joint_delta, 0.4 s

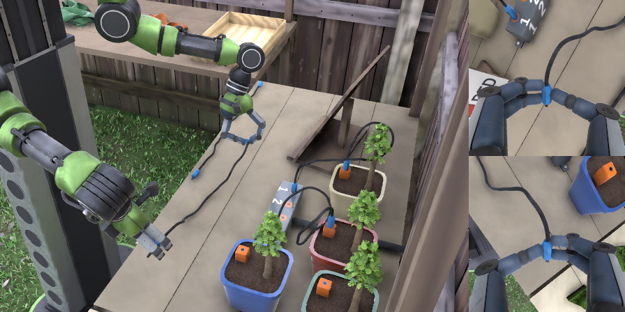R joints 5 -11 93 25 -104 3, 391 -153 103, 34 32 -88, 92 -30 25, 7, tips 0 -12 127, 12 12 130, -12 12 130. L joints 33 -14 92 19 -101 -11, 355 288 79, 46 -18 -87, -79 -53 -31, 7, tips 0 13 127, 12 -12 130, -12 -12 130. Torso joints 836. Base. Camera 857 -637 831, -41 69 -60, 86 51 0

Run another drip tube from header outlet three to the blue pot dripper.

R548498493721611477493t500510494i500490495m500491495 L436478464786698543493t500489494i500509496m500509495 B500500500
